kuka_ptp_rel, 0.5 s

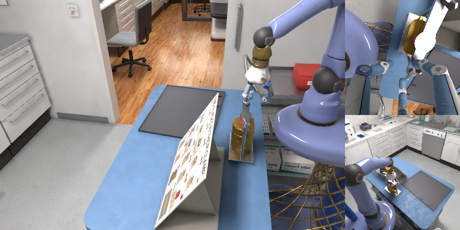R joints -29 -6 -8 128 -1 58 34, 338 106 198, 1 0 -100, 98 -22 1, 48, tips 0 -31 147, 27 16 147, -28 17 147. Torso joints 570. Base. Camera 437 1064 779, 19 -80 -57, -98 -21 -4

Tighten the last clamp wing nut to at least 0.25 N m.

PTP_REL {A1 0.46, A2 1.99, A3 -1.12, A4 -1.69, A5 0.01, A6 -0.13, A7 -9.13}
GRIP(30.7)
SET_thumb({thumb_x 0.0, thumb_y 3.1, thumb_z 0.1})
SET_index({index_x -3.4, index_y -1.9, index_z -0.1})
SET_middle({middle_x 7.4, middle_y -4.6, middle_z 0.2})
